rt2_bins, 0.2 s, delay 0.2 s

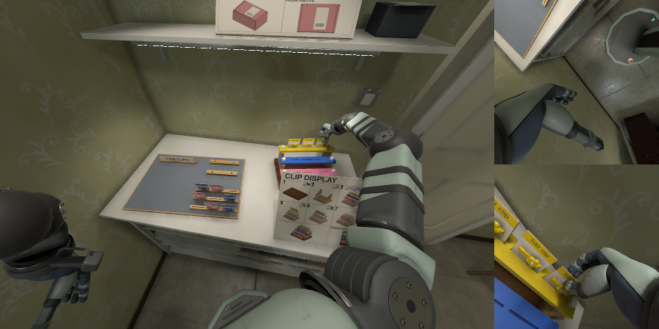R 554 -669 195, 7 -6 -100, 88 -46 9, 14, tips 12 26 104, 20 53 105, 5 53 105, -8 34 55. L 265 248 337, -71 44 -55, -62 0 79, 81, tips 13 10 103, 18 -89 104, 3 -90 105, -11 -90 102. Base. Head -26 47. Camera 126 -37 718, 61 -29 -73, -43 -90 0

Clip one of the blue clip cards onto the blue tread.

0 121 129 126 127 129 126 211 128 128 128 128 128 128 128 128 128 128 128 128 128 128 128 128 128 128 0 128 128 128 128 128 128 128 128 128 128 128 128 128 128 128 128 128
